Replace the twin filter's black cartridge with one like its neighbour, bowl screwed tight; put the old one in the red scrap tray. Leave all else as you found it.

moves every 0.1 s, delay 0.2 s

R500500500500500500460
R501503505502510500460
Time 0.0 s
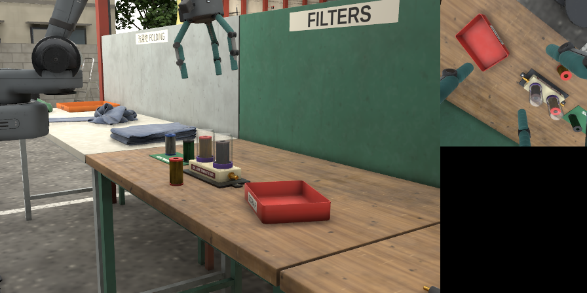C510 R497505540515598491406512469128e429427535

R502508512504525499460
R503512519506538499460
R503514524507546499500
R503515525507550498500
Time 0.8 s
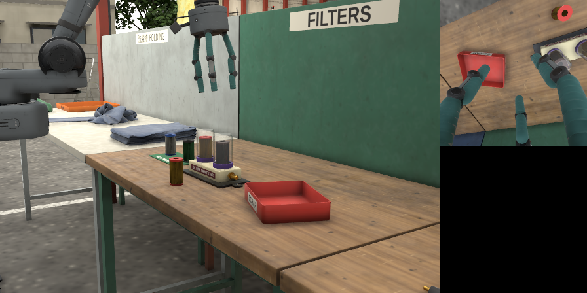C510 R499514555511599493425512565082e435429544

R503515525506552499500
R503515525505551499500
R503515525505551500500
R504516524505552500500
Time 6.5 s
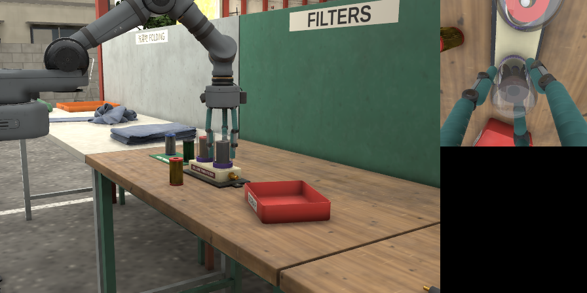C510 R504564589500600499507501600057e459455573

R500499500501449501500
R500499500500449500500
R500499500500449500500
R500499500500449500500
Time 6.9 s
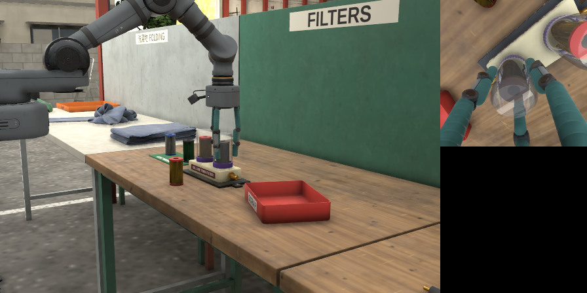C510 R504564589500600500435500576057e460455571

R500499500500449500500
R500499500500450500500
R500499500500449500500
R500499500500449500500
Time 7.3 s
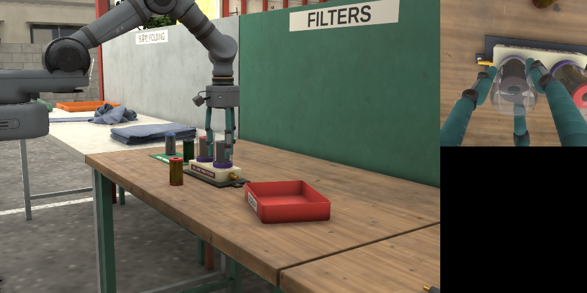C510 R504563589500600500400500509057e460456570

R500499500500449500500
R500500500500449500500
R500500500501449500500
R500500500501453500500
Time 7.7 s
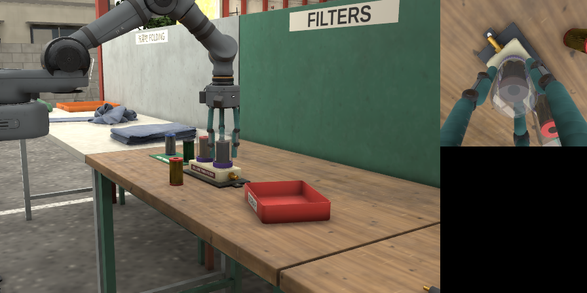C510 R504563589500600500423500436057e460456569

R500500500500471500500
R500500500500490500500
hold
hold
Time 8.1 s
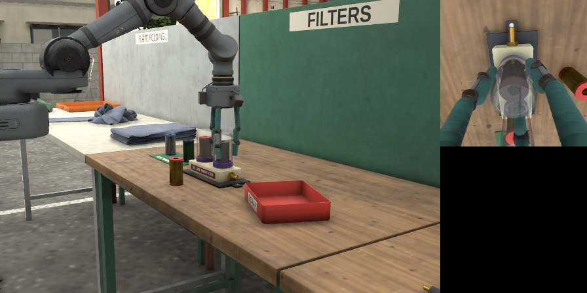C510 R504563589500600500468500405058e460457568

R500500500500500500512
hold
hold
hold
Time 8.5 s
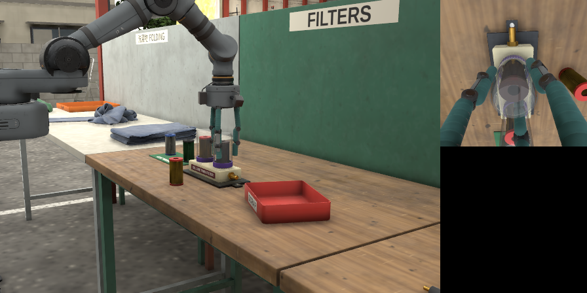C510 R504563589500600500468500405061e460457568

hold
hold
R500500500500504500500
R500500500500512500500
R500500500500525500500
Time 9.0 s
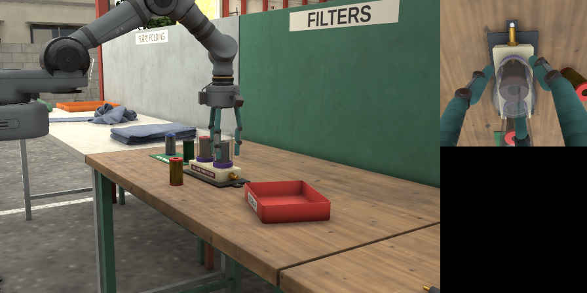C510 R504563589500600500468500405070e460457568

R500500500500540500500
R500500500500549500500
R500500500500551500500
R500500500500551500500
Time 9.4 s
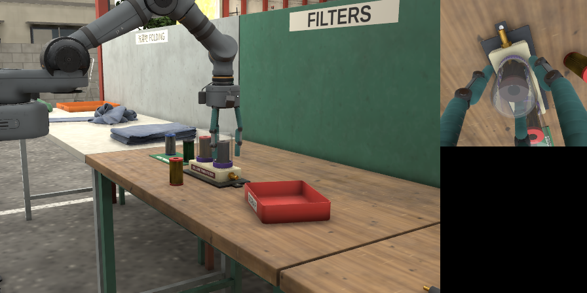C510 R504563589500600500436500424070e460456568

R500500500500552500500
R500500501500552500500
R500500500500552500500
R500500500500551500500
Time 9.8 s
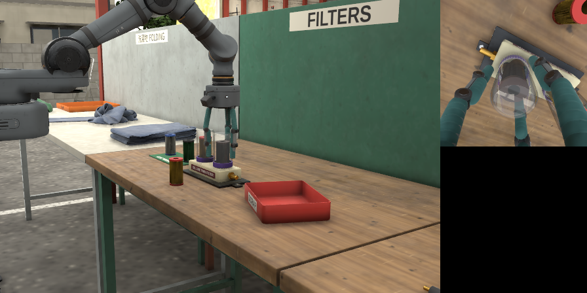C510 R504563589500600500400500492070e460456569

R500500500500551501500
R500500500500552501500
R500500500500552500500e500500500
R500500500499551500500
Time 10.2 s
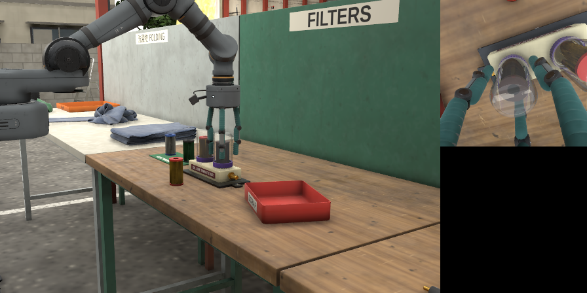C510 R504563589500600500424500565070e460455571

R500500499499551500500
R500500500500551500500
R500500501500552500500
R500500500500552500500
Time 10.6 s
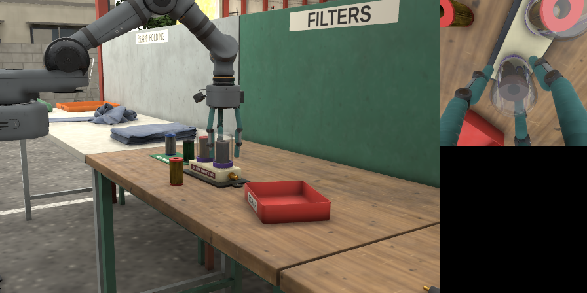C510 R504563589500600500492500600070e460456572

R500500500500552500500
R500500500499540500500
R499500500499519500500
hold
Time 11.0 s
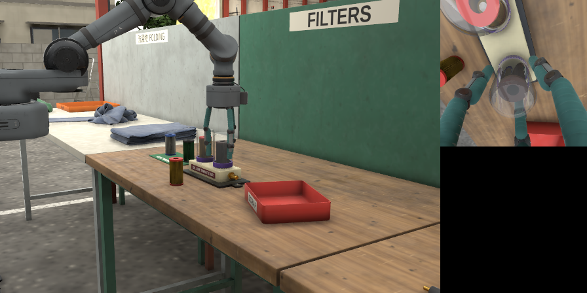C510 R504563589500600501565500576070e459455573

hold
R500500500500499500476
hold
hold
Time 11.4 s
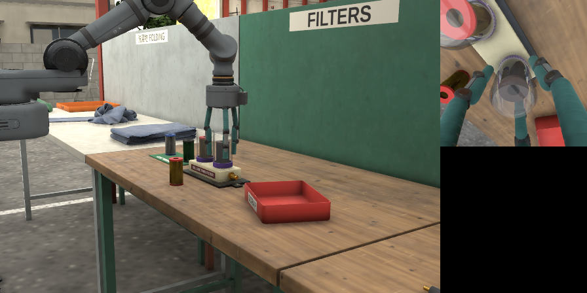C510 R504563589500600500577500563070e459455573

hold
hold
hold
hold
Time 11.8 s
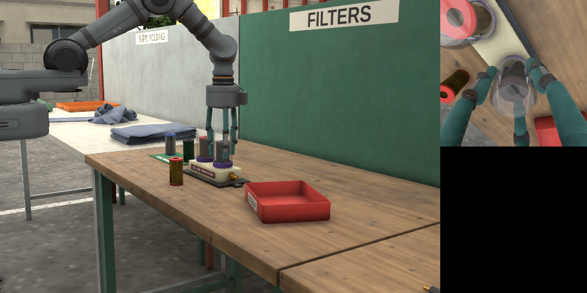C510 R504563589500600500577500564058e459455573

hold
R500499500500492500500
R500498500500482500500
R500498500500467500500
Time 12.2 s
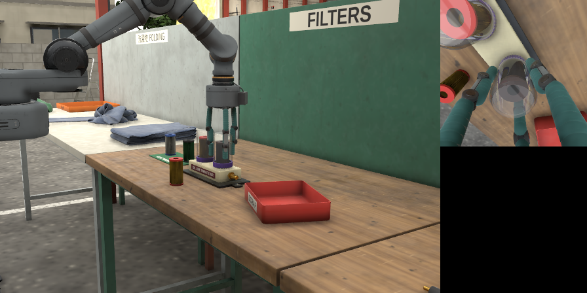C510 R504563589500600500577500564057e459455573

R500498500501454500500
R500498500501448500500
R500498500501447500500
R500499500501446500500
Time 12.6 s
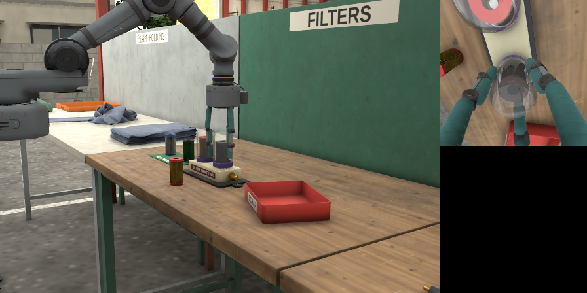C510 R504563589500600500539500592057e459455573

R500499500501447500500
R500499500501447500500
R500499500501447500500
R500499500501447500500
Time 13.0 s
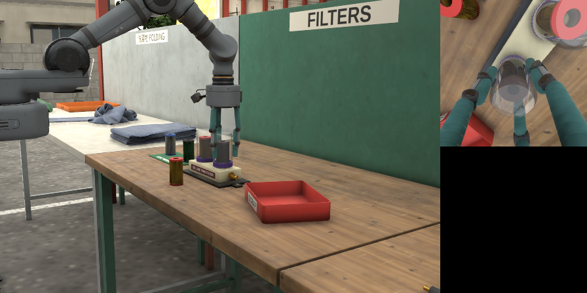C510 R504563589500600499460501592057e460455571

R500499500501447500500
R500499500501446500500
R500499500501446500500
R500499500501447500500
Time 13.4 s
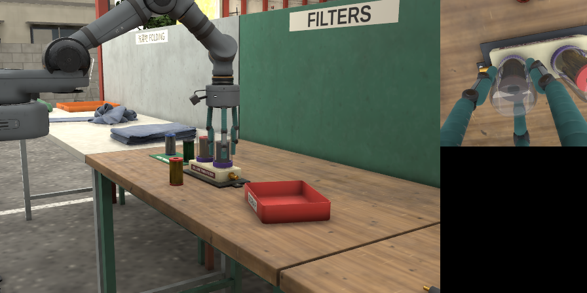C510 R504563589500600499406501534057e460455570

R500499500500447500500
R500499500500447500500
R500500500500447500500
R500500500500446500500
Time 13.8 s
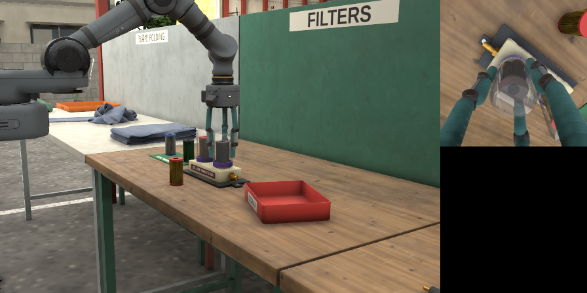C510 R504563589500600500411500455057e460456568

R500500500500450500500
R500500500500469500500
hold
hold
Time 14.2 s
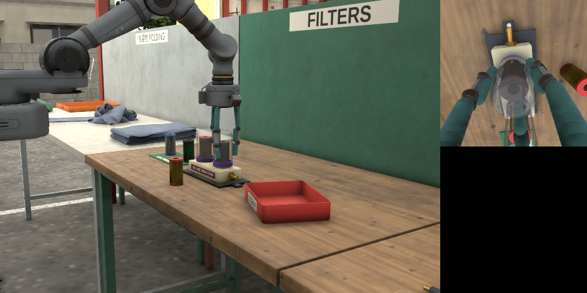C510 R504563589500600500469500405057e460457567

hold
R500500500500500500512
hold
hold
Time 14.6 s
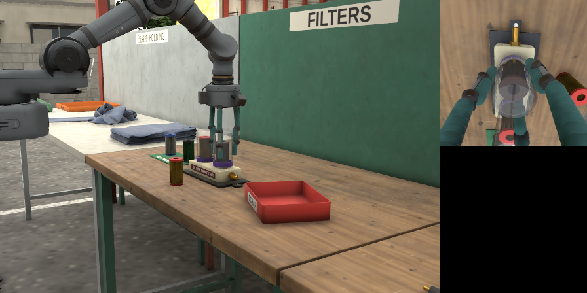C510 R504563589500600500478500402057e460457567

R500500500
hold
hold
R500500500500504500500
R500500500500512500500
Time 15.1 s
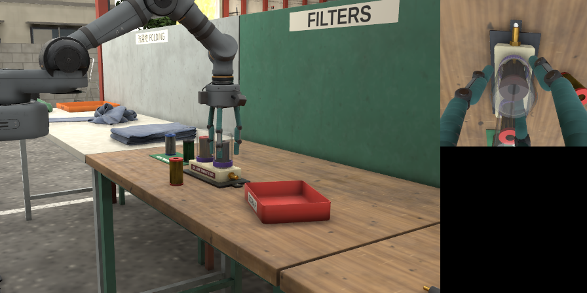C510 R504563589500600500478500402070e460457567

R500500500500524500500
R500500500500538500500
R500500500500547500500
R500500500500549500500
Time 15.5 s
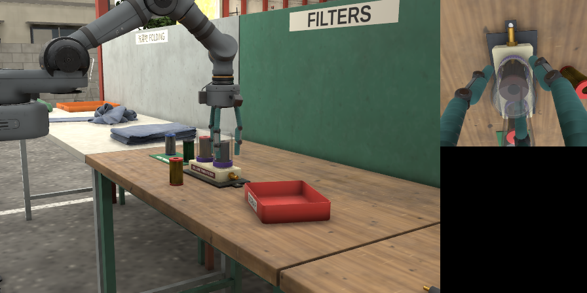C510 R504563589500600500459500409070e460457567

R500500500500549500500
R500500500500550500500
R500500500500550501500
R500500500500549501500
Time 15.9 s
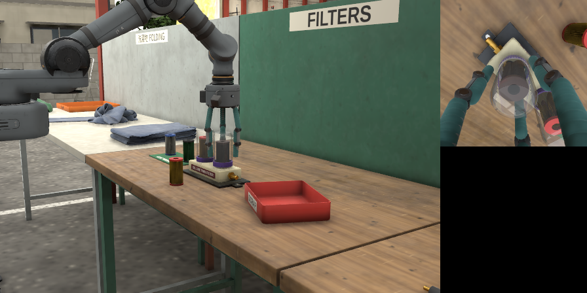C510 R504563589500600500409500459070e460456568

R500500500500549500500
R500500500500549500500
R500500500499549500500
R500500500499549500500
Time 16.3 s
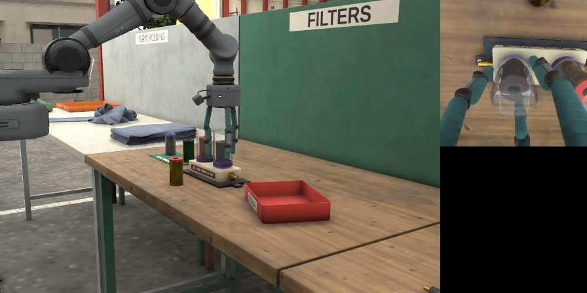C510 R504563589500600500406500533070e460456570

R500500501500550500500
R500500500500549500500
R500500500500549500500
R500500500500549500500
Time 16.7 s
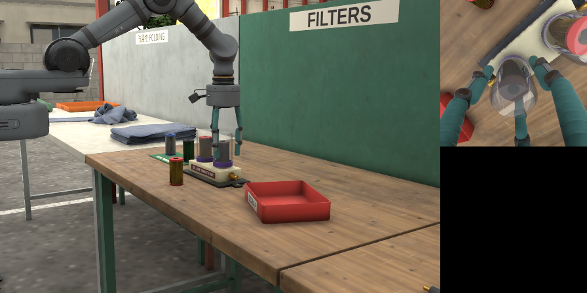C510 R504563589500600500454500589070e460455571

R500500500499549500500
R500500500499550500500
R500500500500538500500
R500500500500518500500
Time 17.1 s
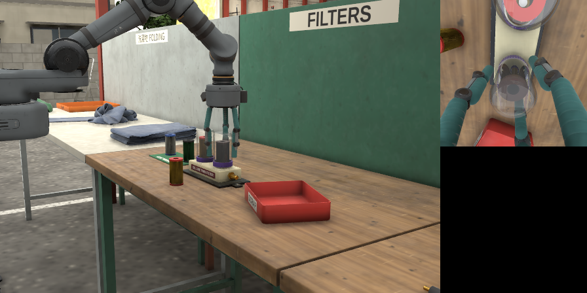C510 R504563589500600500527500596070e459455573

hold
hold
R500500500500499500476
hold
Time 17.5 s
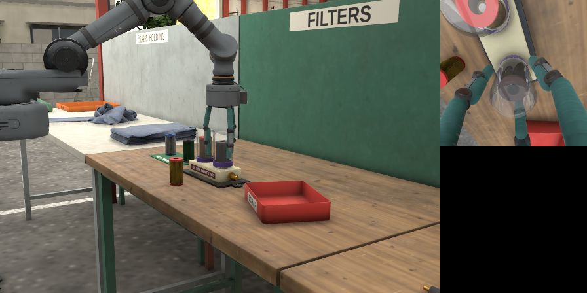C510 R504563589500600500559500581070e459455573

hold
hold
hold
hold
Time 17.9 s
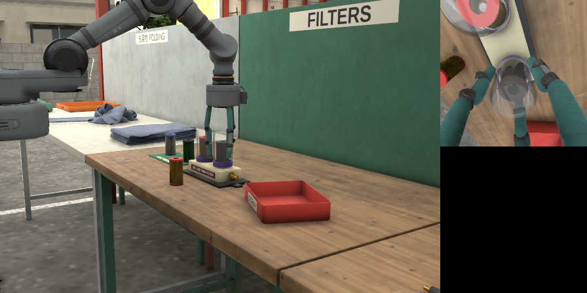C510 R504563589500600500558500581059e459455573

hold
hold
R500498500500492500500
R500496500500482500500
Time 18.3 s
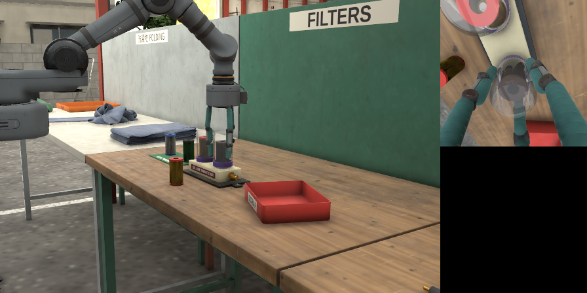C510 R504563589500600500558500581058e459455573

R500495500500469500500
R500495500500457500500
R500495500501452500500
R500495500501452500500
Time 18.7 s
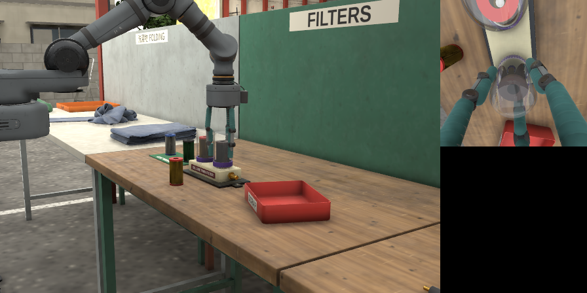C510 R504563589500600500534500594057e459455573

R500496500501452500500
R500496500501451500500
R500496500501451500500
R500496500501451500500
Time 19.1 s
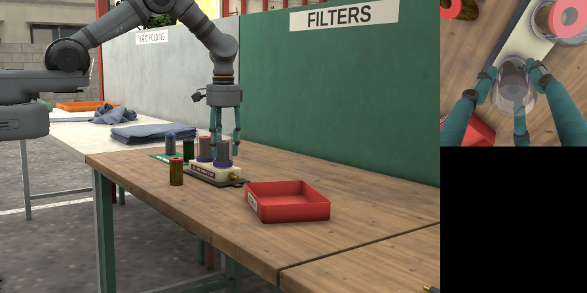C510 R504563589500600500462500593057e460455571

R500496500501451500500
R500496500501452500500
R500496500501452500500
R500496500501451500500
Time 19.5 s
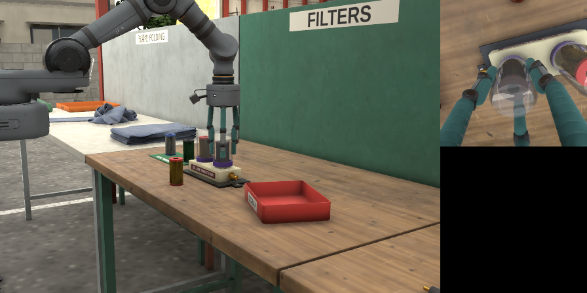C510 R504563589500600499409500542057e460455570

R500496500501451500500
R500496500501451500500
R500496500501451500500
R500497500501451500500
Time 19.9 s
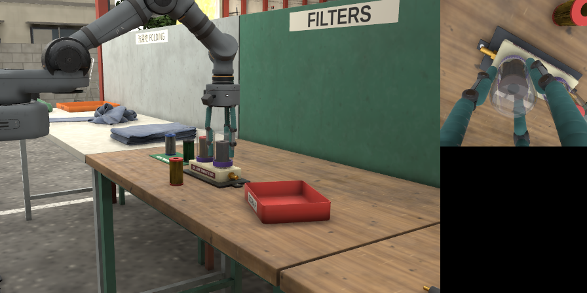C510 R504563589500600499405500470057e460456569

R500497500501451500500
R500497500501455501500
R500497500501472501500
hold
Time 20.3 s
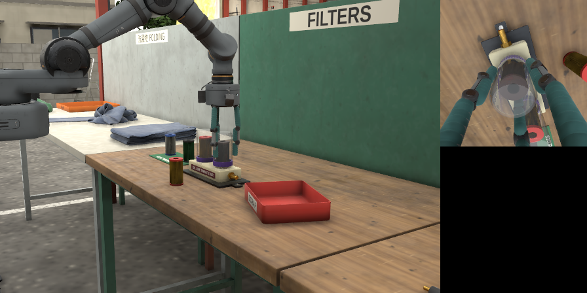C510 R504562589501600499450500413057e460456568

R500501499500499500500
hold
R499498499
R499488500500501500500
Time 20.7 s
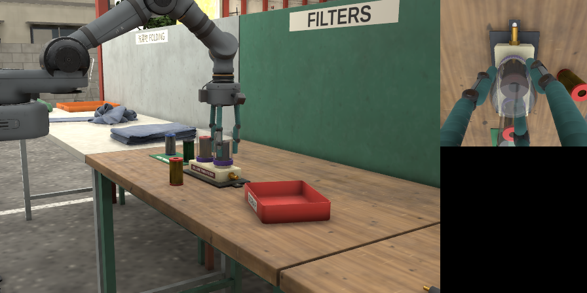C510 R504562589500600500473500404057e460456567

R499475500500504500500
R500461500500516500500
R500452499500530501500
R499450497500538501500
